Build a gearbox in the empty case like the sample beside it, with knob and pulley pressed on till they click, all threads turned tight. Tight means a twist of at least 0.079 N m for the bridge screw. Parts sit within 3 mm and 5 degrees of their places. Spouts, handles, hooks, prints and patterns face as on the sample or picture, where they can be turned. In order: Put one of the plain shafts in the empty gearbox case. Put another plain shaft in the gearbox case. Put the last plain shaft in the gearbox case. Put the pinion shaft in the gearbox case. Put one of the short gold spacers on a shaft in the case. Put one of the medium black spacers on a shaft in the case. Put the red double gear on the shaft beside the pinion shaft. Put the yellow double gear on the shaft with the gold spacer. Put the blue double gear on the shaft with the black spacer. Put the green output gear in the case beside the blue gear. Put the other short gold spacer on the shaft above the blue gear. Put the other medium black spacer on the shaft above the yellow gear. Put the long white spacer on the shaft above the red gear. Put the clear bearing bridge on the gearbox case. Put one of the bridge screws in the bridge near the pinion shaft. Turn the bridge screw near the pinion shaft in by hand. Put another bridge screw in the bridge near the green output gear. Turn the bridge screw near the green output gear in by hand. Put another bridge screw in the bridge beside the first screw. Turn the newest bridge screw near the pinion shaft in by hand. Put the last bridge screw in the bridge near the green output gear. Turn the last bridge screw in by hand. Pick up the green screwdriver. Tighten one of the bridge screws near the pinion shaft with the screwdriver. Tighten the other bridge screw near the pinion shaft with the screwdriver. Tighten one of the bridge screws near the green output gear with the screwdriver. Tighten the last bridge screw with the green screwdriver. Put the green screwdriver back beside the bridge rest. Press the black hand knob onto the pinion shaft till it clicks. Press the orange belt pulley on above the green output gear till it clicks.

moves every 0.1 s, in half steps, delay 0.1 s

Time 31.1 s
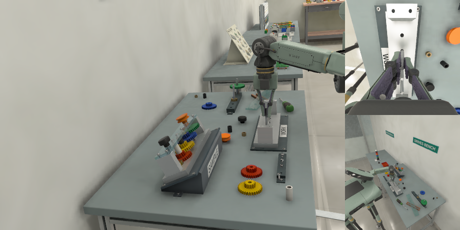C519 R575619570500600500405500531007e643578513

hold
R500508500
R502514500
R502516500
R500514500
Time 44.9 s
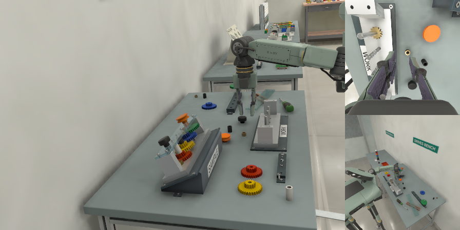C519 R558620578501600500405501531030e628570522

R487572516
R492556511
R497540508
R497518504
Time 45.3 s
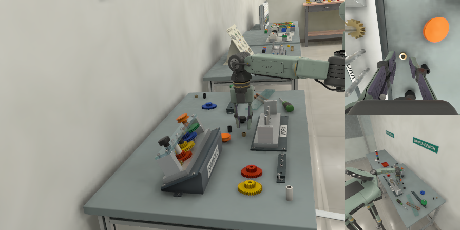C519 R555634581500600500405500530030e623577522

hold
R500500500
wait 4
R500502500
R500512498
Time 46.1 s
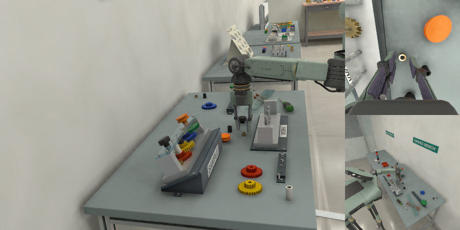C519 R555635582500600500405500530030e623578522

R500522498
R500528500
R500526500
R500514500
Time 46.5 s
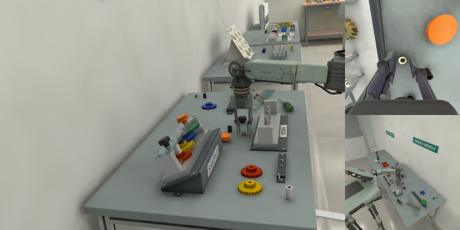C519 R555639581500600500405500530030e623580521

R500504500
hold
hold
R500500500500500500479
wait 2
